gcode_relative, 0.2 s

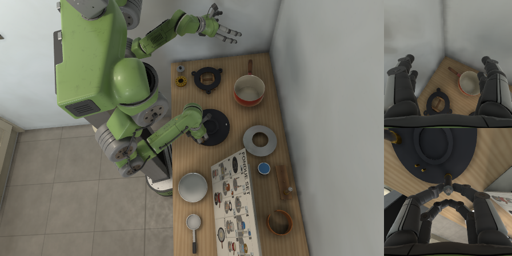R 209 -142 863, 0 0 -100, 46 -89 0, 11, tips 19 -12 146, 18 14 146, -18 5 145, -18 -4 146. L 457 200 1163, 79 21 -58, 26 -96 0, 126, tips 18 74 147, 18 -74 147, -18 -74 147, -18 74 147. Base. Camera 202 -607 2040, -1 40 -91, 96 -24 -11

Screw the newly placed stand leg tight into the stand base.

T1 G91 G1 X-0.7 Y7.5 Z0.0 A-0.1 B0.0 C-24.9 S0.0
